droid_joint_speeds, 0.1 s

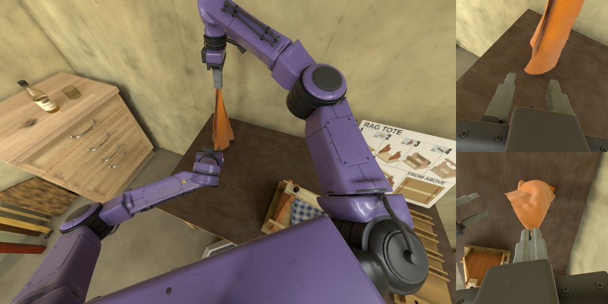R joints 110 14 86 43 -30 -131 13, 636 -147 397, 1 0 -100, 91 -42 1, 2. L joints 55 18 99 113 -145 -97 100, 502 -73 188, 79 -24 -56, -30 -95 -1, 45. Torso joints 826. Base. Head -17 55. Camera 119 -22 711, 55 -17 -82, -30 -95 0

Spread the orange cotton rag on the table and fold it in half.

[0.01, 0.01, 0.00, 0.03, 0.00, 0.00, 0.01, 0.96, 0.06, -0.08, -0.04, -0.23, -0.05, 0.13, 0.00, 0.52, 0.000, 0.000, 0.000, 0.00, 0.00, 0.00]
